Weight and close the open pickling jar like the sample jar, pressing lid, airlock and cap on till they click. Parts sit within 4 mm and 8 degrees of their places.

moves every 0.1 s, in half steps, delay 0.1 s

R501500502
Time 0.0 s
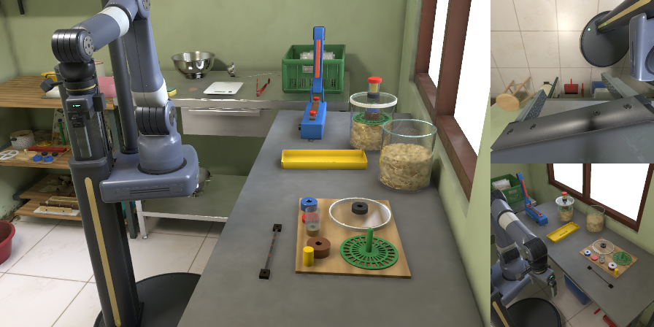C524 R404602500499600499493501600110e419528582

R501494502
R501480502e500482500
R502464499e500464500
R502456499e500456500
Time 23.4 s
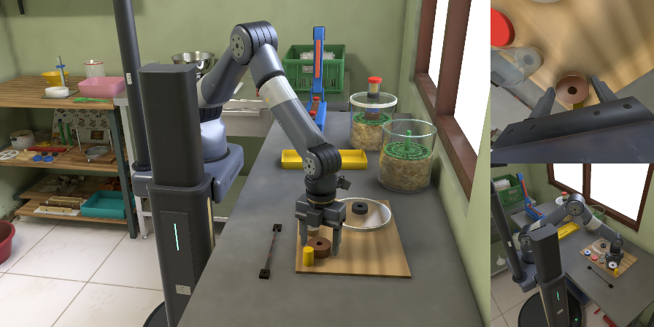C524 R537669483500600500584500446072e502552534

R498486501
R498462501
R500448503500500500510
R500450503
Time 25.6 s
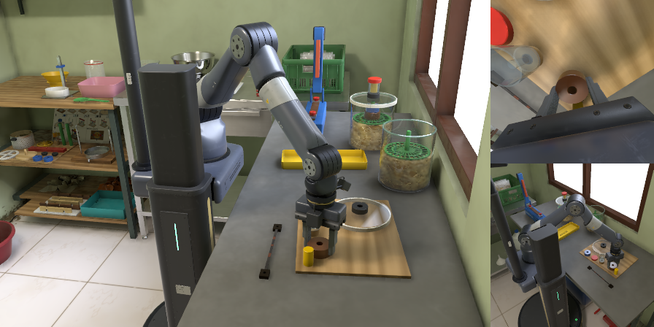C524 R537669482500600500584500445059e502552534

hold
R500496503
R500474503
R500452503500500500510
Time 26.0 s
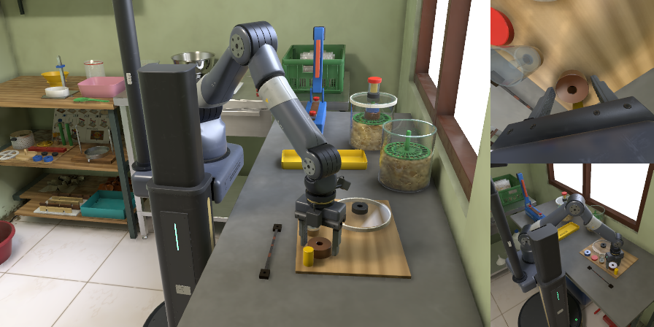C524 R537668482500600500584500445072e501551534

R498448501
R498458501
R500474500
hold
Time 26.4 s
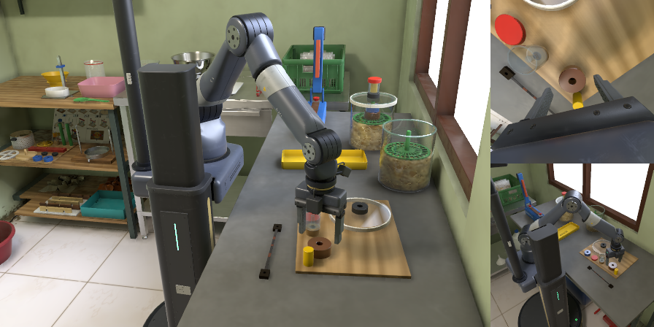C524 R537658482500600500584500445082e499546537

R500498503
hold
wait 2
R500514503498500501489
R500532503
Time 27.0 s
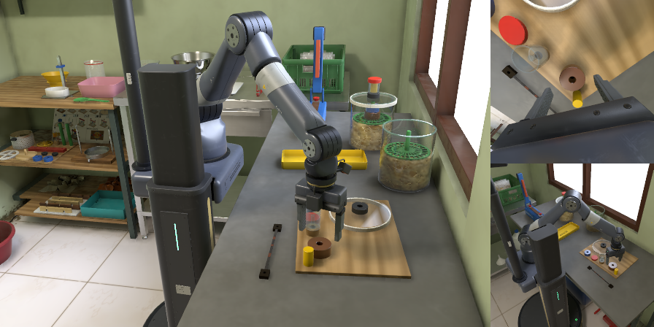C524 R537658482500600500584500445082e499546537

R501542504
R500542503
R500532503
R500520503500500500474
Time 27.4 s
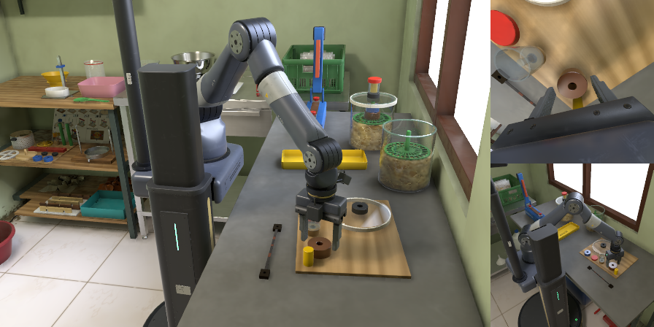C524 R537666482500600500584500446071e501550535

hold
hold
hold
R498498501500500500519
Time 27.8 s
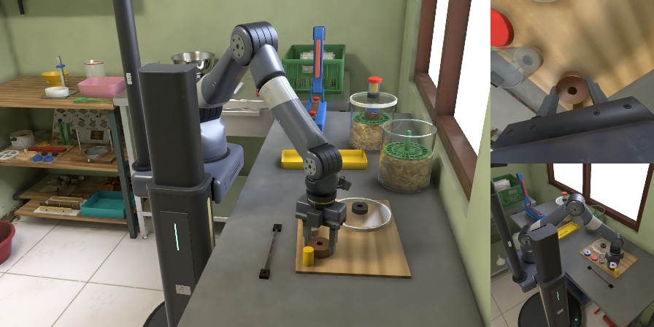C524 R537669482500600500584500446053e502552534

hold
hold
hold
hold
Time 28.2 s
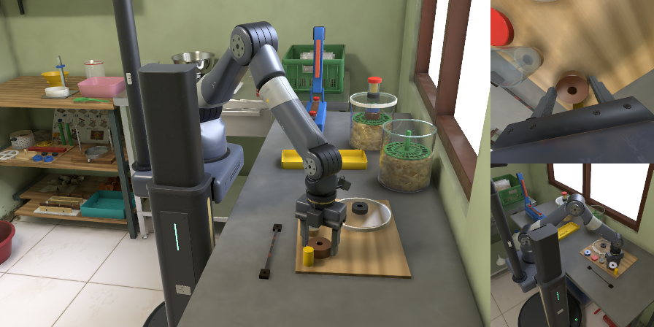C524 R537669482500600500584500446072e502552534

hold
R500494503
R500474503
R500452503500500500510
R500448500
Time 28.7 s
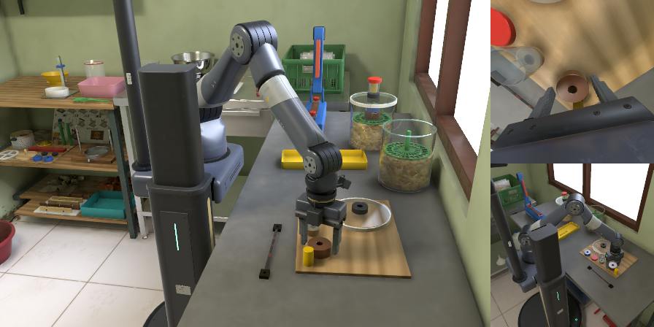C524 R537665482500600500584500446072e501549535

R498458501
R500474503
R500490503
hold
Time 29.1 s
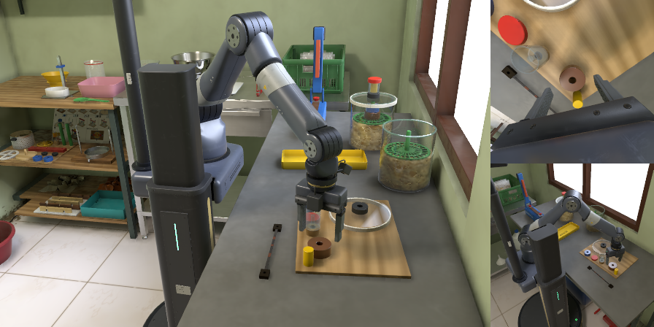C524 R537658482500600500584500446082e500546537

hold
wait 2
R500514500500500500489
R500530500
R498540501
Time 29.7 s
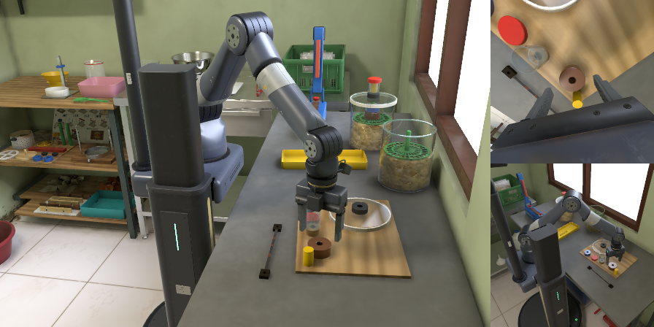C524 R537659482500600500584500446076e500547537

R500542503
R500534503
R500522503499500498474
hold
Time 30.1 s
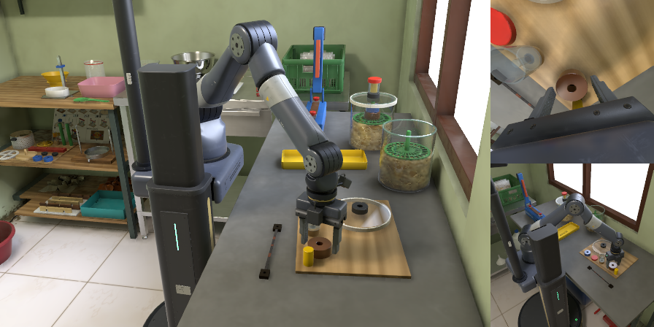C524 R537668482500600500584500446067e502552534

hold
R498496501
hold
hold
R501498502500500500490
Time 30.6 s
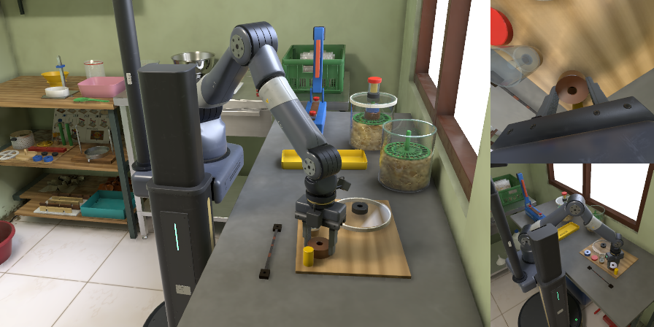C524 R537669482500600500584500446053e502552533

hold
R500494503
R500472503
R501444504
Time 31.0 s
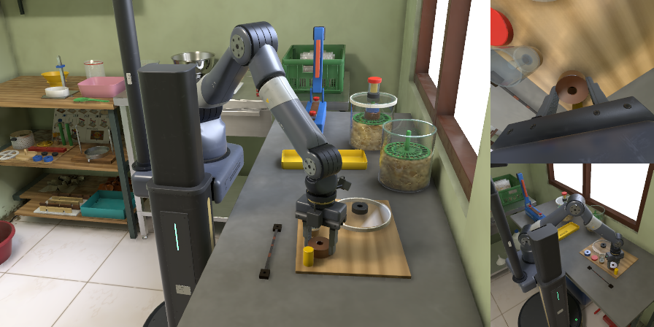C524 R537668482500600500584500446053e502552534

R510412513
R521394527
R541394549
R556406568
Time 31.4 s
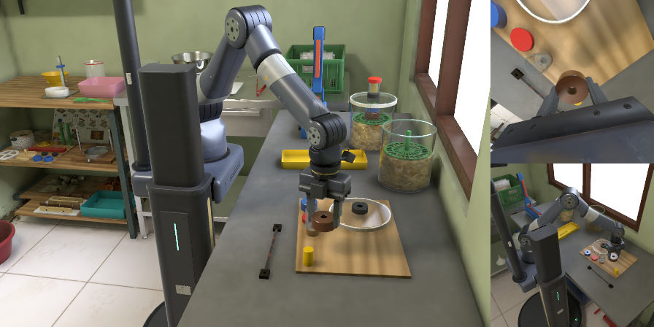C524 R541649486500600500584499445053e499543541

R568422581
R575434586
R579444591
R580452592
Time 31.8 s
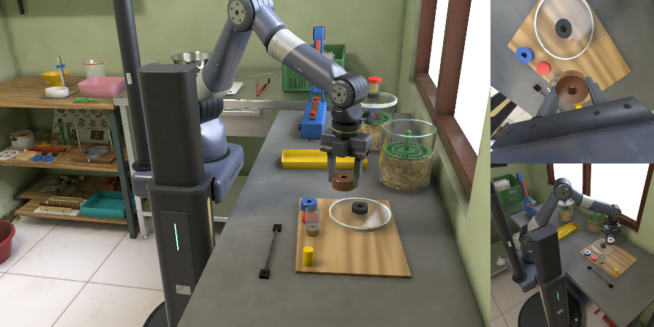C524 R556633503500600500584500445053e501535554

R582458596
R583466597
R583472597500500500500
R583476597
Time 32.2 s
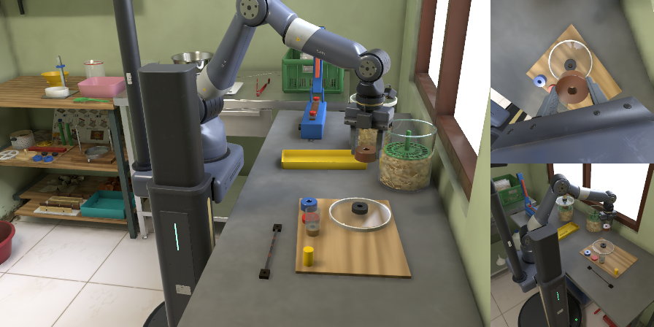C524 R577623527500600499584500445053e509534567

R583482597
R585486599
R586492598
R585496596
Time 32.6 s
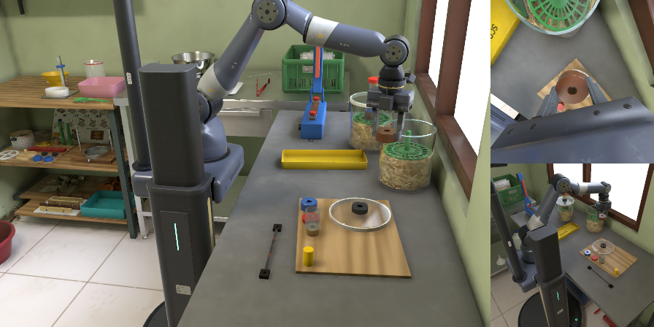C524 R596621548500600500584500445053e519539575

R577502589
R565504576
R547504557
R530502538
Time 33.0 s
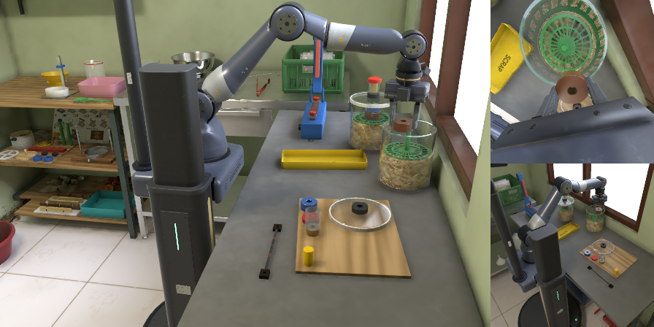C524 R611622565500600500584500445053e529548581

R514500517
hold
hold
hold
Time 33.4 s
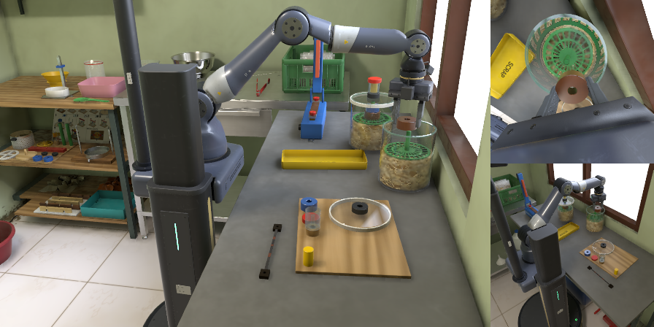C524 R613622567500600500584500445053e530549582

hold
hold
R496498498
hold
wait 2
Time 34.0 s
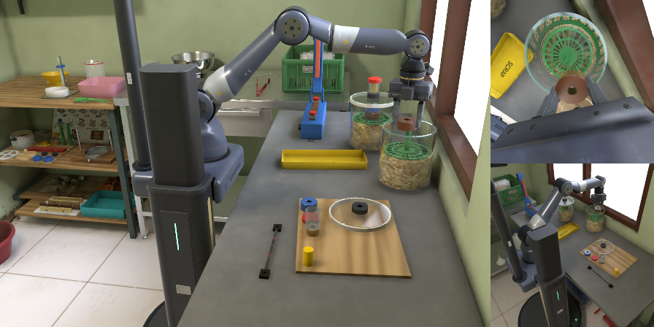C524 R613622567500600500584500445053e530549582

R508500517
R519504534
R523514543
R521520540
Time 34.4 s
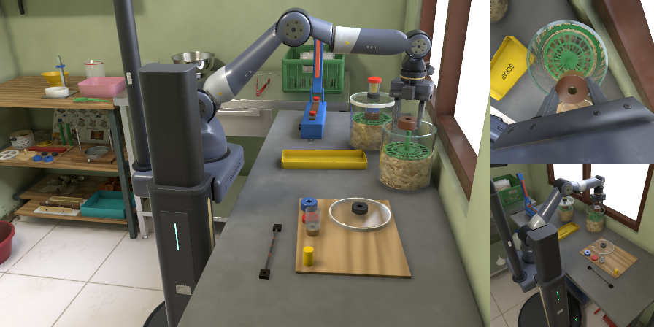C524 R616623571500600500584500445053e533552584

R513526523
R505532509
R498544501
R497552500
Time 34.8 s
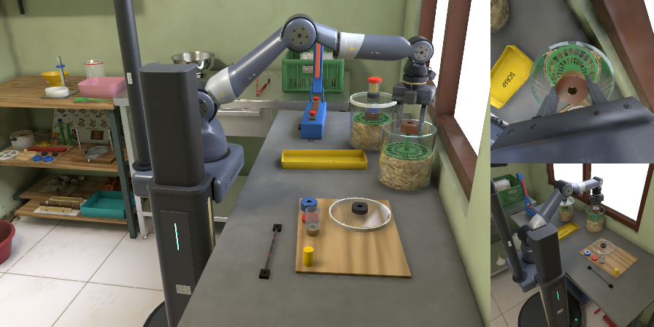C524 R618629575500600500584500445053e535555586

R497554500
R496548498
R496536498
R496522498
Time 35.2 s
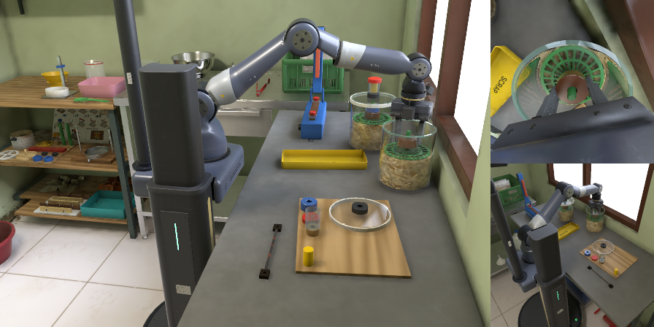C524 R618641575500600500584500445053e537558585

hold
R497502500
hold
hold
R498498501500500500500
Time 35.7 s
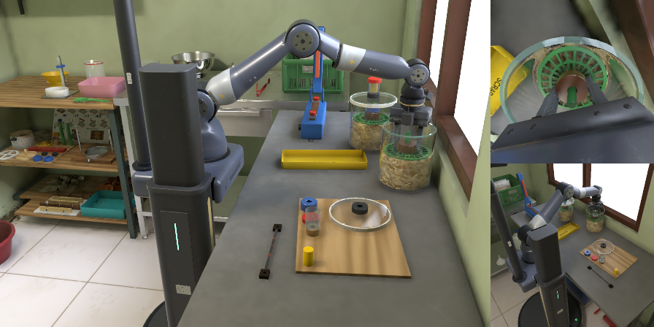C524 R618644575501600500584499445053e538559585

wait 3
R497498500500500500519
hold
hold
R498498501
